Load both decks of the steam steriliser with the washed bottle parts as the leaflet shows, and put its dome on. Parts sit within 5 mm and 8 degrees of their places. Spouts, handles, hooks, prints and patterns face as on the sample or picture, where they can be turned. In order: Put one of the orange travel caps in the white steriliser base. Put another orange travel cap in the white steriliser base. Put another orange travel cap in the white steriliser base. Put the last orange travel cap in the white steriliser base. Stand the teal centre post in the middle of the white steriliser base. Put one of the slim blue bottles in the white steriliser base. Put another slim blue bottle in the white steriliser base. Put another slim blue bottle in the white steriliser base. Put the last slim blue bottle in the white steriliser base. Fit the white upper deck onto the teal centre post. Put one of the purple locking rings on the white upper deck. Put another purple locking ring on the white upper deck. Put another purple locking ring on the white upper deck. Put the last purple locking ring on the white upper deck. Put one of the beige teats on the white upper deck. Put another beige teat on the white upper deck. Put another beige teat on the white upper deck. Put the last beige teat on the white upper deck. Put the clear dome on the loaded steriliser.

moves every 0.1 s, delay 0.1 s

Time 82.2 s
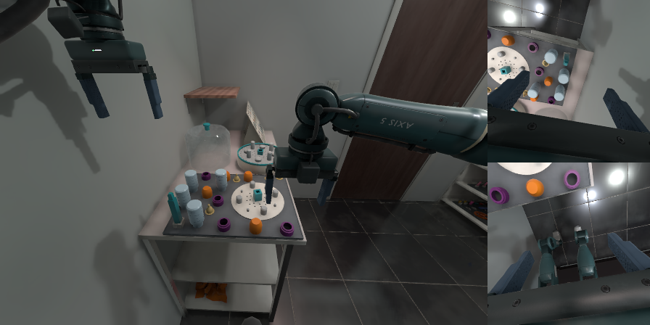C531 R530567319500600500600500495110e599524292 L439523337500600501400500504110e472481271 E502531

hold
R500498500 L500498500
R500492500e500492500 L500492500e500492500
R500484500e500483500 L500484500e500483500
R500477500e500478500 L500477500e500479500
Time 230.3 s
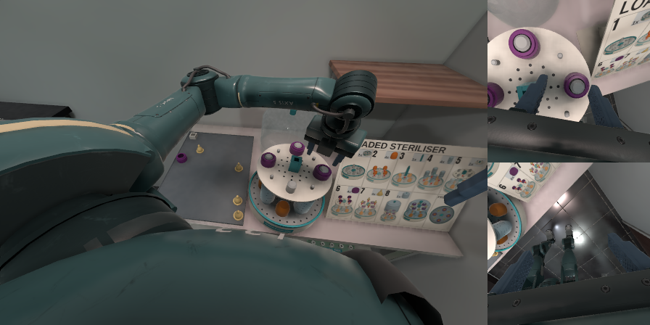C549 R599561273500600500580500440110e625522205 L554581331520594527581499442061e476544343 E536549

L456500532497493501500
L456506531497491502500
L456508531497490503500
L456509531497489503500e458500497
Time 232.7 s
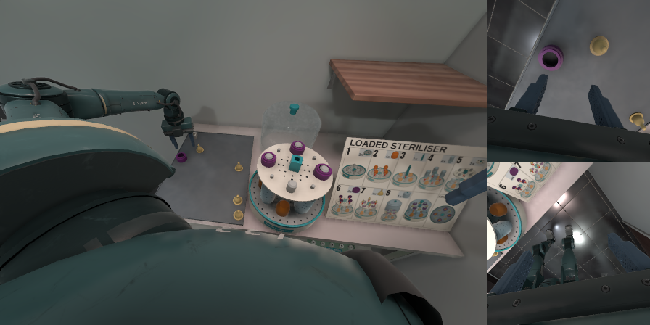C549 R599560273500600500580500440110e625522205 L432624384501600501597499522061e401541322 E536549

L482523504
L494515502e504501503
L499506501
L500501500
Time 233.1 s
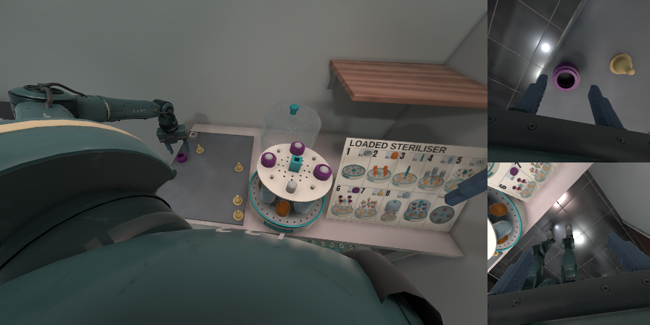C549 R599561273500600500580500440110e625523205 L425633386501600501597499523061e402544323 E536549

hold
hold
hold
L499504499
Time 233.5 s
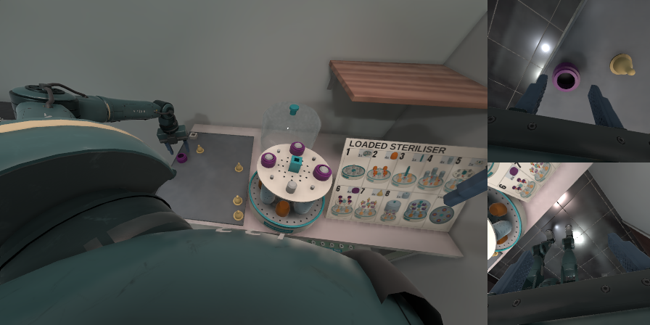C549 R599561273500600500580500440110e625522205 L425633386501600501597499523061e402544323 E536549

L497510497
L498517497
L500520500
L500518500
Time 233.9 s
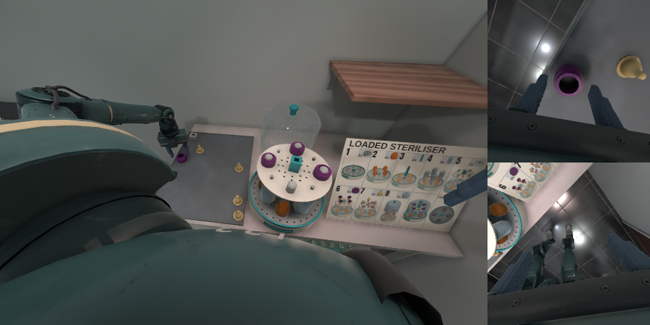C549 R599561273500600500580500440110e625522205 L425639385501600501597499523061e403545323 E536549

L500513500
L500507500
hold
hold
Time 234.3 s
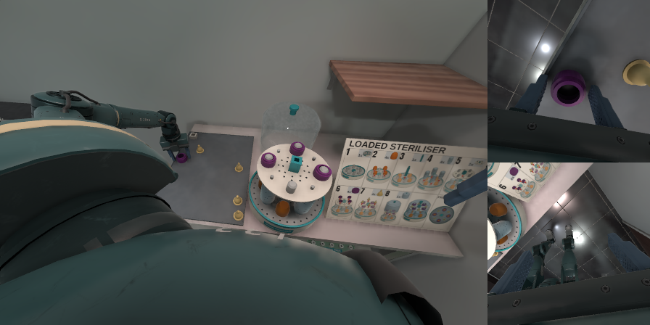C549 R599561273500600500580500440110e625522205 L424643385500600501597499523061e405548325 E536549

hold
L500500500500500500481
hold
hold
